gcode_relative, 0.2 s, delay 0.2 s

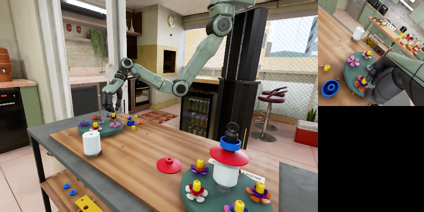R 676 -37 97, 1 0 -100, 78 63 1, 17, tips 20 37 149, 30 72 149, 8 75 150, -13 49 80. Base. Camera 725 826 345, -33 -91 -26, -94 33 3

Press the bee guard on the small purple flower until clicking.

G91 G1 X0.7 Y-0.2 Z2.3 A0.0 B0.0 C0.0 S20.0
M100 (index) 0.3 3.5 0.7
